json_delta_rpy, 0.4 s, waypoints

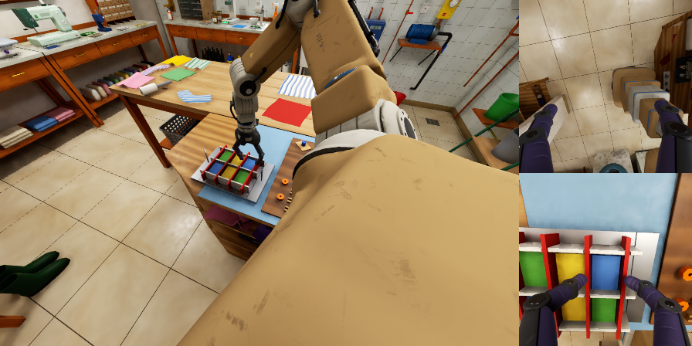R 329 -461 76, -1 1 -100, -99 -12 1, 50, tips 0 -33 146, 0 33 147. L 330 336 340, 0 0 -100, 0 -100 0, 126, tips 0 75 146, 0 -74 147. Base. Head -60 50. Camera 55 -67 566, 32 -55 -77, -87 -50 0

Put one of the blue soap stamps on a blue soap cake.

{"right": {"position": {"x": -10.3, "y": -19.0, "z": 15.6}, "grip": 0.40, "thumb": {"thumb_x": 0.0, "thumb_y": -0.7, "thumb_z": -0.1}, "index": {"index_x": 0.0, "index_y": 0.4, "index_z": -0.1}}, "left": {"position": {"x": 0.2, "y": 0.4, "z": -0.2}}, "base": {"forward": -0.1, "left": 0.0, "turn_left": 0.0}}
